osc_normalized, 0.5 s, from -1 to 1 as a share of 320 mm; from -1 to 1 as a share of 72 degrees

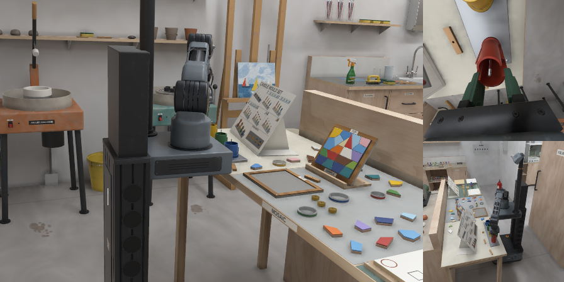R 288 533 970, -1 0 -100, -100 -5 1, 37. Base. Camera -439 -1468 1426, 35 90 -27, 93 -35 5

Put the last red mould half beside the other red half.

[0.005, -0.027, -0.018, 0.006, 0.004, 0.003, 0.44, 0.000, 0.000, 0.000]
